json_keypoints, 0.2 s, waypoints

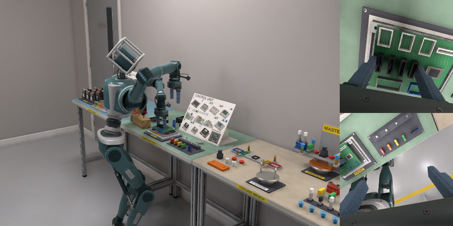R 301 -289 329, 0 0 -100, 0 -100 0, 110. L 300 5 65, 0 1 -100, 32 -95 -1, 69. Base. Camera -420 -2356 880, 30 91 -28, 95 -32 0
{"right": {"points": [300.9, -288.6, 448.7, 300.9, -223.6, 328.8, 300.9, -353.6, 328.7]}, "left": {"points": [299.7, 4.2, 185.3, 314.2, -37.2, 65.0, 286.0, 47.6, 65.6]}, "base": [0.0, 0.0, 0.000]}

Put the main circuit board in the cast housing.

{"right": {"points": [300.8, -287.8, 449.0, 300.8, -222.7, 329.0, 300.8, -352.7, 329.0]}, "left": {"points": [298.3, -0.7, 177.3, 311.0, -38.8, 57.2, 285.4, 38.0, 57.4]}, "base": [0.0, 0.1, 0.000]}
